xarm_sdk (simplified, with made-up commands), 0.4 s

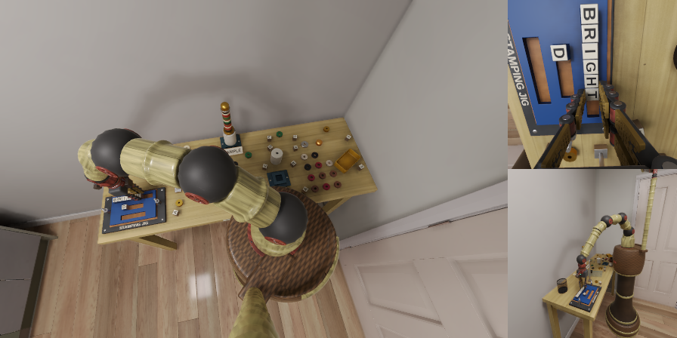R 672 224 59, -3 -4 -100, 76 -65 1, 21. Camera 20 147 1067, 26 -34 -90, -79 -62 1
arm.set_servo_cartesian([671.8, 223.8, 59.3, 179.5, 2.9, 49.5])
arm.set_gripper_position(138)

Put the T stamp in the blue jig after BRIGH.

arm.set_servo_cartesian([671.5, 223.6, 58.2, 179.5, 3.0, 49.5])
arm.set_gripper_position(234)
